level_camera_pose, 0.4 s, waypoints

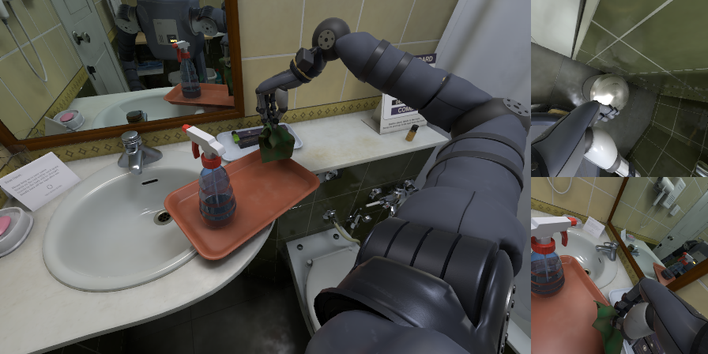R 8 294 516, -9 99 -11, -91 -4 41, 1, tips 15 34 124, 21 49 125, 4 49 126, -13 47 122, -27 49 109. L -320 803 -100, 3 20 98, 48 -86 16, 96, tips 15 12 123, 21 -106 124, 4 -106 125, -13 -107 122, -28 -104 102. Base. Head -44 43. Camera 1286, 0 68 73, 100 0 0
R502574379491599489409496541001t500500500i500500500m500500500r500500500l500500500 L420701225503520598548414516096t500500500i500500500m500500500r500500500l500500500 B500500500 E500500

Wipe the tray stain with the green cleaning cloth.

R501589374491599487408496538000t506544475i497474486m501487492r500501500l500501500 E501500
